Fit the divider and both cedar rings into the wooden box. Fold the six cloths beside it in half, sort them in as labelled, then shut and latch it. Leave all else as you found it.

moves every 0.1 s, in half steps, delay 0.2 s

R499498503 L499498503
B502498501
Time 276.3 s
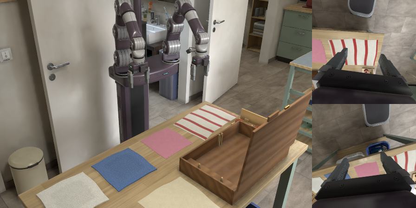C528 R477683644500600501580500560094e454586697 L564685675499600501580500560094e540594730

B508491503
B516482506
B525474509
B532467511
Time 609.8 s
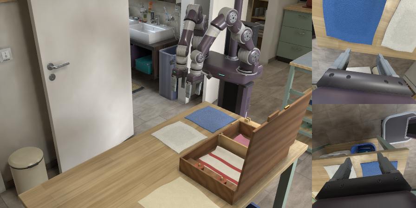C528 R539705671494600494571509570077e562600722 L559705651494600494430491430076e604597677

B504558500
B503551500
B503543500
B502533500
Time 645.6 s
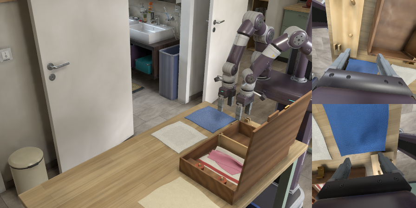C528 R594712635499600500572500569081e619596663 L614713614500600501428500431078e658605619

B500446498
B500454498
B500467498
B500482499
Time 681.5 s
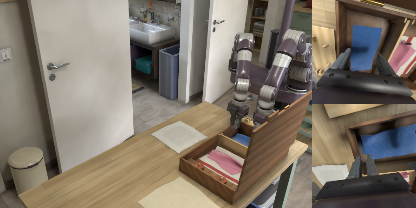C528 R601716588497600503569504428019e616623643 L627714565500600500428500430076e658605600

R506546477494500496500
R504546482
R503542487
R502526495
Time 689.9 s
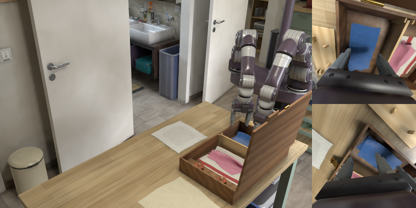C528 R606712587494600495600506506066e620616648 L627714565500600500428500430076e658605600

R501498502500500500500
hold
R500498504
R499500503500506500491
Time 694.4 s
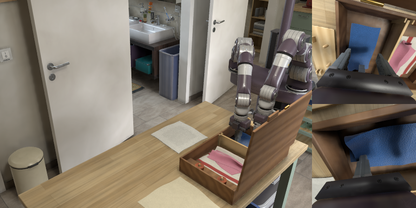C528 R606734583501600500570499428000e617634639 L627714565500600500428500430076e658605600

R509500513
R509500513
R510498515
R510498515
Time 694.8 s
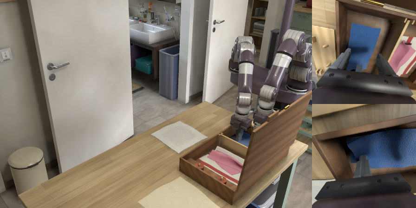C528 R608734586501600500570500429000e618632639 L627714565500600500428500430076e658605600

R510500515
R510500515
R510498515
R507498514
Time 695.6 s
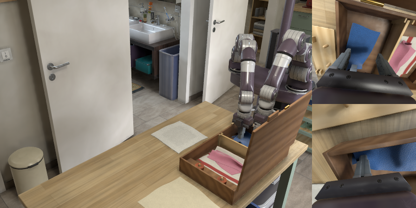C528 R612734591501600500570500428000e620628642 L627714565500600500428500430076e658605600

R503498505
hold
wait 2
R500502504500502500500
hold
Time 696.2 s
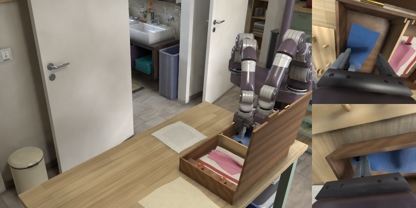C528 R613734592501600500570500429000e620628642 L627714565500600500428500430076e658605600

hold
R498502501501500502500
R493502495
R489502488
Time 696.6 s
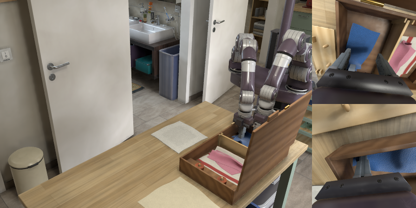C528 R613735592500600500569500428000e620628642 L627714565500600500428500430076e658605600

R486502485
R486502485
R486502485
R486502485
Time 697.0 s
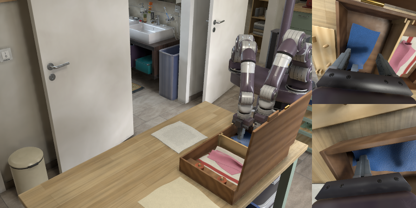C528 R610735589500600501569501428000e619631640 L627714565500600500428500430076e658605600

R486502485
R487502488
hold
R497502499
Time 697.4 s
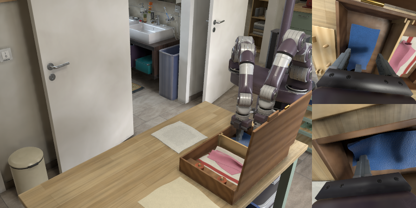C528 R608735586500600501569501428000e618633639 L627714565500600500428500430076e658605600

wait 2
R498490501
R498478501
R498468501497500499500
R501462502497498499514
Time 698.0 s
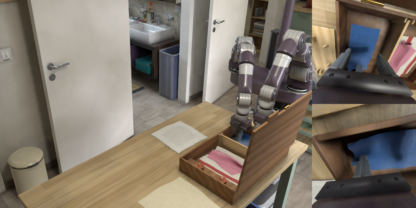C528 R607734586500600501569501428000e618632639 L627714565500600500428500430076e658605600

R500460504498486501500
R499458507500472500528
R497458508500466500500
R496462506500464500536
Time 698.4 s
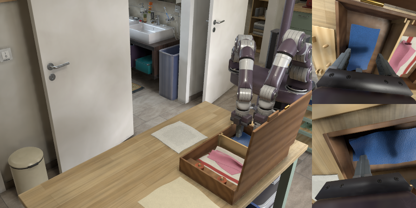C528 R607726586500600499574500433000e618626642 L627714565500600500428500430076e658605600

R496468506501466502500
R496476506499468503508
R496482506499468503500
R496486509500468504508
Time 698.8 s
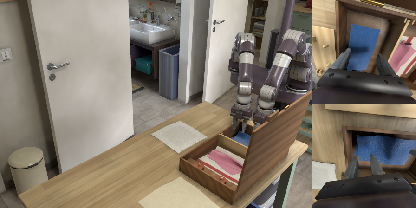C528 R607719587500600499589500454044e618622644 L627714565500600500428500430076e658605600

R497486508500470504500
R496486506500470504507
R496486506499468503500
R497486508499468503508
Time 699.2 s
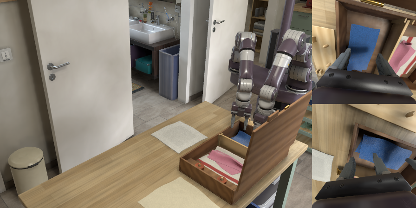C528 R606716587497600499597502475059e618619646 L627714565500600500428500430076e658605600

R497486508497468504500
R496486506498470505508
R496486506500470504500
R497488508499470503500
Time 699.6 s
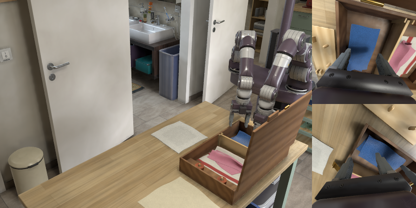C528 R605714588496600497600504499075e619616648 L627714565500600500428500430076e658605600

R498492505499482503500
R499496503500494500500
hold
hold
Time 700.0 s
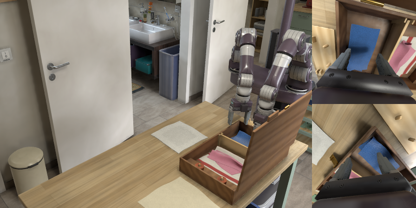C528 R605712589494600495599507515075e619615649 L627714565500600500428500430076e658605600

R466496517501488502497 L497488524
R430494531501474502494 L495478547500500500503
R412494538500468500500 L491474558
R413496535501468502497 L491474558
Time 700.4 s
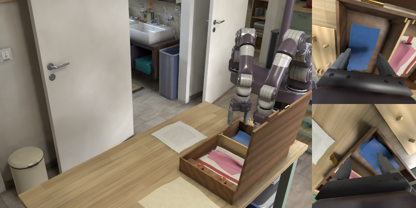C528 R598712591494600496597506524069e615614650 L626712569500600500428500430077e658602603

R416498534501470502500 L492478556
R420502532501470502500 L494482555
R423510530501476502500 L493486557
R424518527503482501496 L492490560
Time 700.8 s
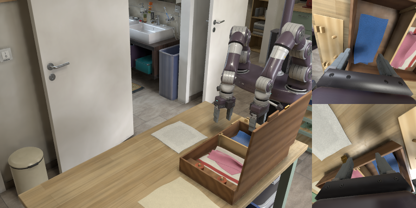C528 R582711598496600495590506543066e606614654 L625708579500600499428499430079e659597611

R428526525504486498500 L492494560500500500503
R430530526504486498500 L492498560
R432532525504486498500 L495500561
R431530524504486498496 L495498561503500501500
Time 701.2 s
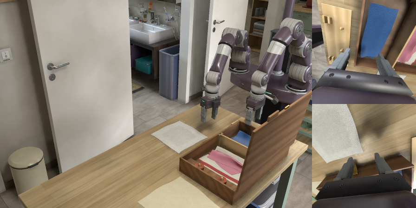C528 R566716603498600496583504555062e596619654 L623707591500600499428499430082e659595618

R436532524504486498500 L491498558
R442534523503488501500 L489500553
R453538517501492502500 L485502546
R463540515 L483502538
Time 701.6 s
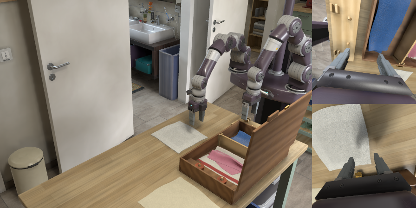C528 R552723608501600499577500564058e587628655 L621707604500600499428499430082e658593623

R472544512 L481504532
R479542511 L480504526
R488526508 L486502516
hold
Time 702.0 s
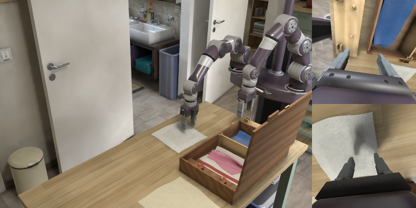C528 R544734611500600500575500566058e582636655 L617708612500600499428500430082e655594627

hold
hold
hold
hold
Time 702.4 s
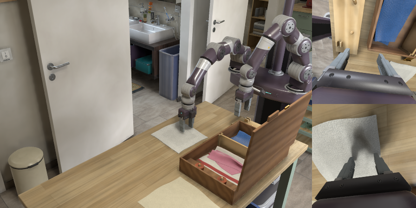C528 R543735611500600499575501566058e581637655 L616708612500600500428500430082e655595627

R502498499
R504498498 L504498498
hold
hold
hold
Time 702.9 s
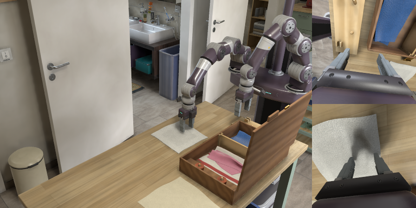C528 R543735611500600499575501566058e581637654 L616708612500600500428500430082e655595627

L501500502
R501500502
R501504502
R501506502
R503506501
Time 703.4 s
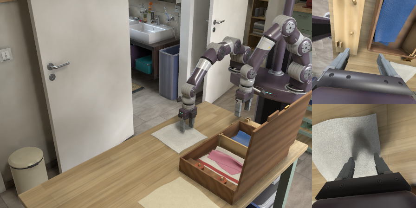C528 R543735611500600499575501566058e581637654 L616708612500600500428500430082e655595627

R503506501
R503506501
R501506502
R500506500
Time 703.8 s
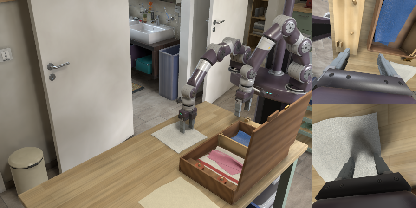C528 R543737611500600499575501566058e581639654 L616708612500600500428500430082e655595627

R502506499
R503506501
R503498501
hold
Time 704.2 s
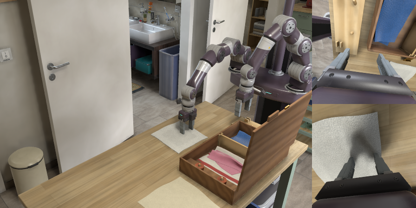C528 R543738611500600499575501566058e581640654 L616708612500600500428500430082e655595627

hold
hold
hold
hold
R504500503
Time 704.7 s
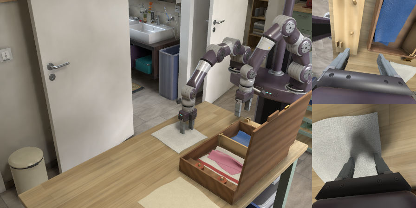C528 R543738611500600499575501566058e581639654 L616708612500600500428500430082e655595627

R508500507502500499500
R516500514
R525500523
R531500531
R536500536
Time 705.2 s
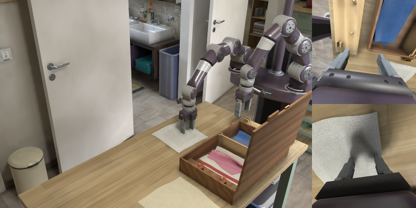C528 R545738613500600500575500566058e582637655 L616708612500600500428500430082e655595627

R539500536500498500500
R540500536
R540502536
R539502536502498499500
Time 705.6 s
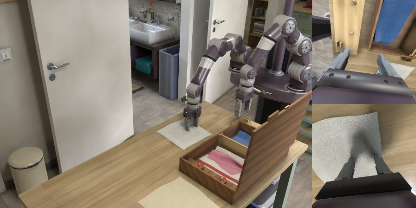C528 R552738620500600500575500566058e585629658 L616708612500600500428500430082e655595627

R540500538
R541500537
R541502537500498500500
R539500536
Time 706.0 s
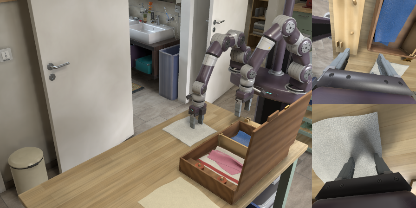C528 R561738628500600500574500567058e589624660 L616708612500600500428500430082e655595626

R540500538
R540502538
R539502536502498499500
R539502536
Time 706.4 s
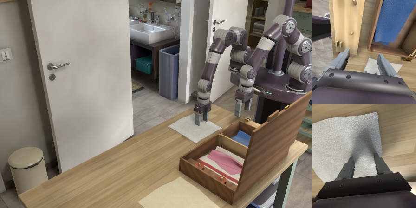C528 R568737635500600500574500568058e592619663 L616708612500600500428500430082e655595626

R539500536
R540500536500498500500
R540502536
R540502538
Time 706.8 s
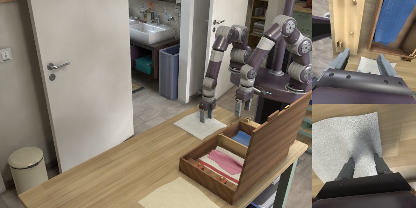C528 R576737642500600500573500568058e595616666 L616708612500600500428500430082e655595626

R531502531
hold
hold
hold
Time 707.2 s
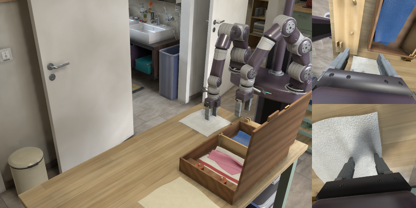C528 R583737648500600500572500569058e598614667 L616708612500600500428500430082e655595626

R499490503499498498504 L491504505
R496476502499498498508 L480508510
R487468502 L471512514
R479466504500500500505 L462514517
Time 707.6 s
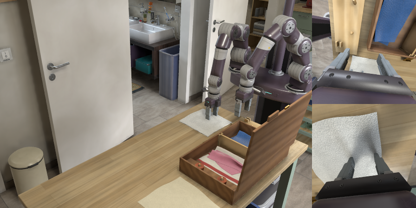C528 R583736649501600500572500569066e598612669 L615709612500600500428500430082e653596627

R465466506 L448518522
R454464510502500499506 L436520528
R444462513 L425522534
R437462514501500502506 L419524539
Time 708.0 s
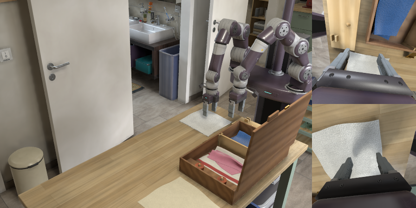C528 R577729650501600500572499570077e596608673 L605713616500600500428500430082e645601628

R433462514 L417526540
R437464514 L422524537
R462476508 L451516523
hold
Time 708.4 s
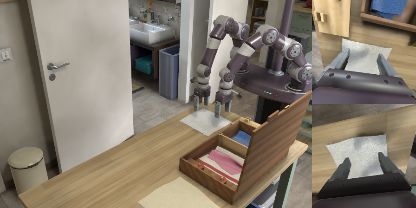C528 R563721652501600500572500570083e592605678 L588718624501600499428500430082e634612632

hold
hold
L503498501
hold
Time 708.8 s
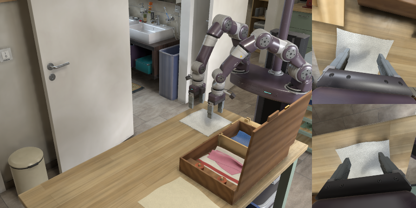C528 R560719653501600500572499570083e592605679 L584719626500600500428500430082e633613633

R500514500 L500514500500502500500
R499540498500504500500 L497540499500504500500
R496562497500506500500 L496562497500506500500
R496568496500506500500 L494570496500506500500
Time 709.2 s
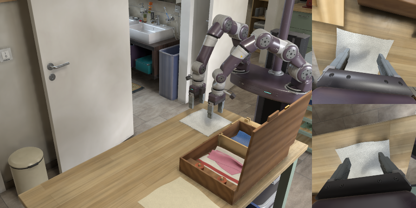C528 R560722653501600500572499569083e590608677 L583722626500600500428500431082e631616633

R496552497500506500500 L496552497501506502500
R502524499 L500524500
hold
hold
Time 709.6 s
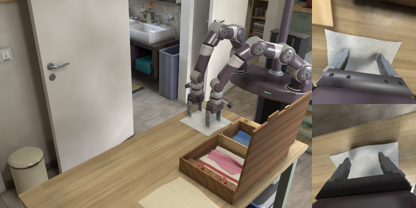C528 R558734652501600501575498566083e585616674 L582734625500600500425500434082e627624632

hold
hold
R500500500 L502500499
R503502501 L503502501
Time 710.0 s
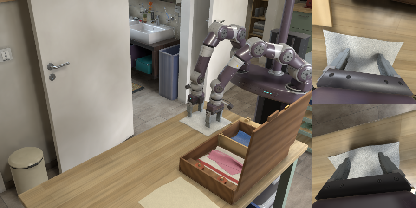C528 R559734652501600500575499566083e585616674 L582734625500600500425500434082e627624632

R503504501 L503504501
R503504501 L503506501
R502506499 L502506499
R502506499 L502506499
